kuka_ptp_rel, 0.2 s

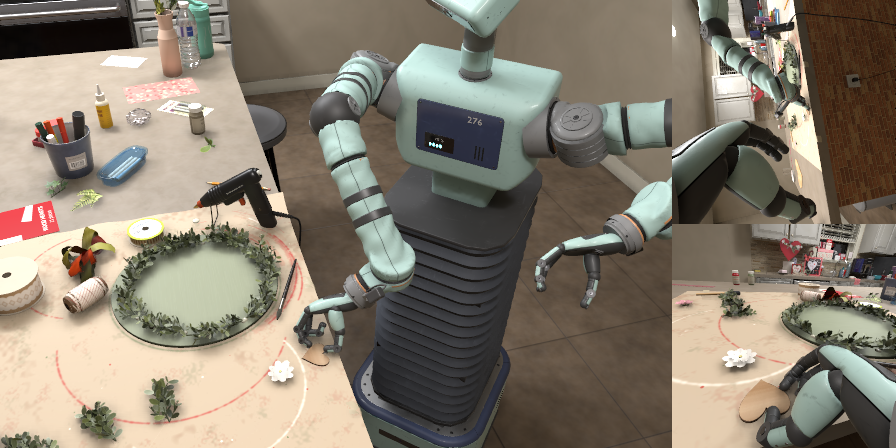R joints 114 12 -124 72 -130 88 -20, 627 -42 0, 64 10 -76, 15 -99 0, 14, tips 15 16 91, 15 49 92, 6 37 55. L joints 71 119 -73 133 -22 11 62, 449 311 156, 76 1 -65, -16 97 -18, 56, tips 12 -5 105, 18 -73 105, 4 -73 105. Torso joints 231. Camera 1257 348 823, -70 -39 -60, -49 87 1

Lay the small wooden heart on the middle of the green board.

R: PTP_REL {A1 1.10, A2 0.71, A3 0.19, A4 1.12, A5 0.32, A6 0.31, A7 -0.24}
R: GRIP(11.0)
R: SET_thumb({thumb_x -1.0, thumb_y -1.3, thumb_z 0.2})
R: SET_index({index_x -0.3, index_y 1.6, index_z 0.6})
R: SET_middle({middle_x 0.0, middle_y 1.0, middle_z 0.1})
L: PTP_REL {A1 0.33, A2 0.22, A3 -0.35, A4 0.19, A5 0.29, A6 0.00, A7 -0.33}
L: GRIP(56.3)
